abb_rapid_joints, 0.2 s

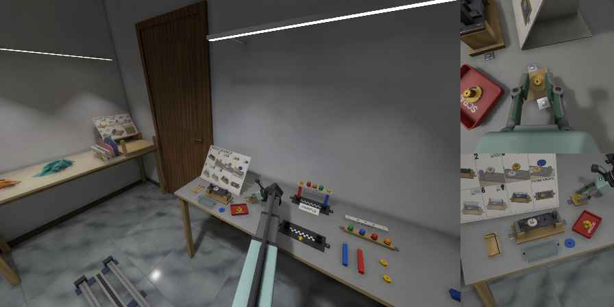R joints 78 86 138 138 47 -66 106, 372 -767 37, 73 -22 -65, -28 -96 0, 30. Torso joints 506. Camera 5 92 771, 49 -77 -40, -84 -54 0
MoveAbsJ [77.8,85.9,138.0,138.0,47.2,-65.6,106.3], vmax, fine, tool0;
g_MoveTo 30.2;
Set_torso [505.7];

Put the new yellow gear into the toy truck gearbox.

g_MoveTo 0.2;
